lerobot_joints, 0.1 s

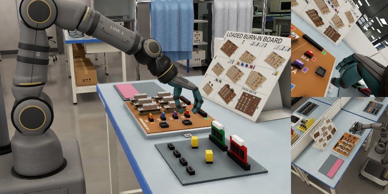R joints -2 1 4 118 -30 25 42, 503 15 873, 6 -2 -100, 97 -23 6, 25, tips 12 20 104, 18 58 106, 3 59 106. Torso joints 395. Base. Camera 143 -912 1185, 23 94 -26, 97 -25 -3
{"j1.pos": -1.8, "j2.pos": 1.4, "j3.pos": 3.5, "j4.pos": 117.9, "j5.pos": -30.3, "j6.pos": 24.8, "j7.pos": 42.2, "grip.pos": 31, "thumb_x.pos": 12.1, "thumb_y.pos": 20.3, "thumb_z.pos": 104.3, "index_x.pos": 17.8, "index_y.pos": 57.9, "index_z.pos": 105.5, "middle_x.pos": 3.3, "middle_y.pos": 58.7, "middle_z.pos": 105.6, "t1.pos": 395.3, "forward.pos": 0.0, "left.pos": 0.0, "turn_left.pos": 0.0}

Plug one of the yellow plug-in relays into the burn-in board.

{"j1.pos": 3.9, "j2.pos": -0.5, "j3.pos": -1.5, "j4.pos": 119.4, "j5.pos": -18.3, "j6.pos": 24.4, "j7.pos": 26.1, "grip.pos": 31, "thumb_x.pos": 12.2, "thumb_y.pos": 20.2, "thumb_z.pos": 104.4, "index_x.pos": 17.8, "index_y.pos": 58.4, "index_z.pos": 105.5, "middle_x.pos": 3.3, "middle_y.pos": 58.5, "middle_z.pos": 105.6, "t1.pos": 395.3, "forward.pos": 0.0, "left.pos": -0.2, "turn_left.pos": 0.0}
